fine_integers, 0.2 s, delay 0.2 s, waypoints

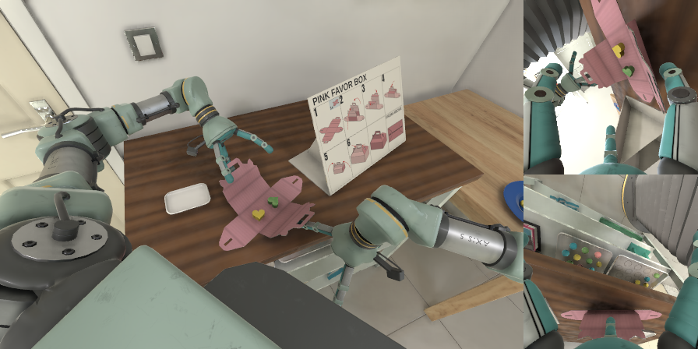R 375 17 29, 2 14 -99, -76 64 7, 142, tips 0 -108 127, 95 55 129, -96 55 129. L 431 322 123, -15 -79 -59, 10 58 -81, 142, tips 0 82 147, 71 -41 147, -71 -41 147. Base. Head 33 49. Camera 92 45 591, 55 36 -75, 54 -84 0
37498,1701,2926,-12780,27750,1821,14210,0,-10847,12721,9532,5506,12890,-9564,5485,12895,43119,32211,12288,-2457,-27184,13784,14210,0,8214,14671,7086,-4067,14680,-7062,-4103,14689,0,0,0,5753,8499

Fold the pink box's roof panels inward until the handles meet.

38224,5476,4845,-12730,27718,1837,14210,0,-10921,12723,9562,5514,12864,-9596,5494,12866,42216,27545,13719,-2485,-28269,11905,14210,0,8139,14646,7145,-4087,14634,-7089,-4130,14675,38,10,-7,5743,8491
